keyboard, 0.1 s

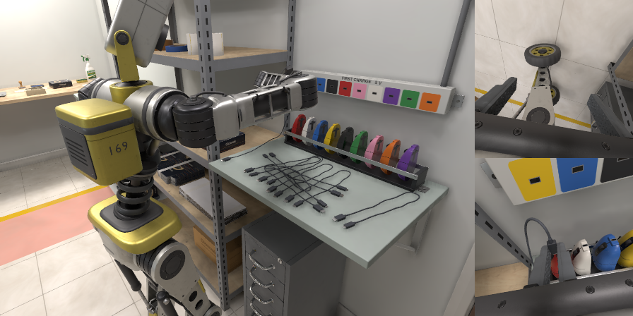R 228 297 1127, 67 52 53, 62 0 -78, 12. L -459 885 1009, 9 92 -38, 80 16 58, 110. Base. Camera 1408, -1 43 90, 100 3 0

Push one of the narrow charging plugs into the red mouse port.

R> d5 f3 w3 x11
